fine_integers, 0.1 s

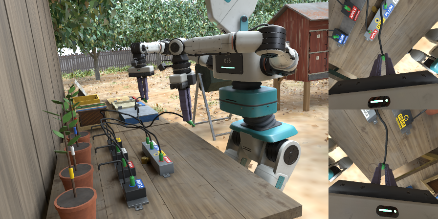R 476 -292 1013, -4 -3 -100, 68 -73 0, 13. L 485 187 1004, -3 4 -100, -79 -62 0, 13. Base. Camera 944 1036 1266, -39 -89 -23, -91 42 -9
47627,-29245,101273,29082,11379,-729,1271,48498,18705,100363,-28090,13624,677,1311,0,0,0

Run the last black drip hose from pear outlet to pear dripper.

50188,-28263,101872,30055,9686,1047,0,49647,17337,100962,-29255,12193,-913,9,9,-1,-1
